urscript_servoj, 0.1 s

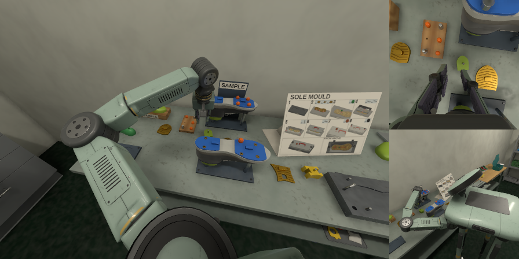R joints -39 98 72 113 88 95 120, 694 -152 953, 24 -8 -97, -26 -97 2, 30. Torso joints 619. Base. Head -12 45. Camera 236 -17 1351, 69 -15 -71, -21 -98 0
servoj([-0.6856, 1.7069, 1.2496, 1.9741, 1.5325, 1.6649, 2.0937])
rq_move(192)
set_torso([0.619])
set_base([0.000, 0.000, 0.0000])
set_head([-0.2079, 0.7845])

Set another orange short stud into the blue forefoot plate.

servoj([-0.6636, 1.6732, 1.3365, 1.8189, 1.5417, 1.6709, 2.1205])
set_base([0.000, 0.000, 0.0002])
set_head([-0.2105, 0.7839])
